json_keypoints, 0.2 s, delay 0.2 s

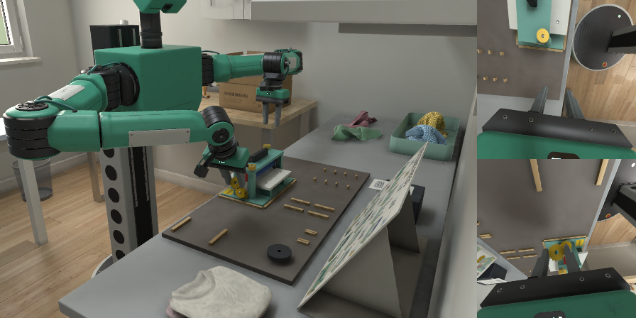R 515 -208 127, -4 49 -87, -100 -8 0, 31. L 422 197 185, -1 0 -100, -100 8 1, 36. Base. Camera 998 -1008 546, -48 80 -36, 86 51 1
{"right": {"points": [520.4, -267.2, 231.8, 540.6, -205.9, 127.5, 490.3, -210.2, 127.5]}, "left": {"points": [422.8, 197.0, 305.0, 394.2, 199.0, 185.2, 450.1, 194.3, 184.8]}, "base": [0.0, 0.0, 0.000]}

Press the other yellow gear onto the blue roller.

{"right": {"points": [483.4, -297.8, 170.2, 493.0, -194.8, 108.7, 473.0, -194.8, 108.8]}, "left": {"points": [422.6, 196.3, 305.3, 394.1, 198.6, 185.4, 449.9, 193.8, 185.1]}}
